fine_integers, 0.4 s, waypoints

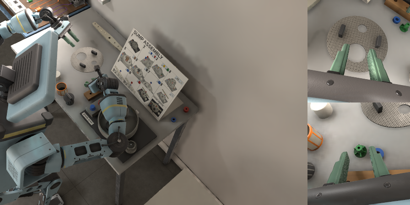R 527 44 895, -7 73 -68, 100 10 0, 38. L 606 293 940, 31 -69 -66, -91 -41 0, 35. Base. Camera 19 -796 2271, 43 32 -84, 74 -67 12
52740,4404,89462,-16307,-18044,-7221,3800,60569,29335,93991,21035,-13680,9589,3495,0,0,0

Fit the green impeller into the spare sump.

52436,7002,87034,-16341,-18032,-7243,3800,60561,29286,93992,20980,-13858,9494,3496,-2,32,2
